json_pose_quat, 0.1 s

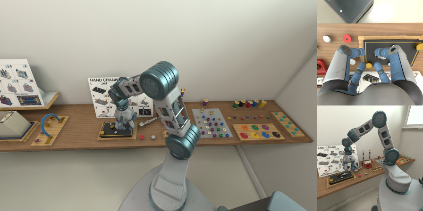R 481 -78 93, 0 0 -100, 100 5 0, 42, tips 0 -31 157, 31 0 158, 0 30 157, -31 0 158. Base. Head -43 45. Camera 0 107 743, 52 -48 -71, -68 -73 0
{"arm": {"position": [0.481, -0.078, 0.093], "rotation": [0.001, 0.688, 0.726, 0.001], "gripper": 0.042, "thumb": [0.000, -0.031, 0.157], "index": [0.031, 0.000, 0.158], "middle": [0.000, 0.030, 0.157], "ring": [-0.031, 0.000, 0.158]}, "base": [0.000, 0.000, 0.000], "head": [-0.753, 0.785]}

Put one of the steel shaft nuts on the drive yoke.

{"arm": {"position": [0.436, -0.107, 0.091], "rotation": [-0.001, 0.688, 0.726, -0.001], "index": [0.030, 0.000, 0.158], "ring": [-0.030, 0.000, 0.158]}}
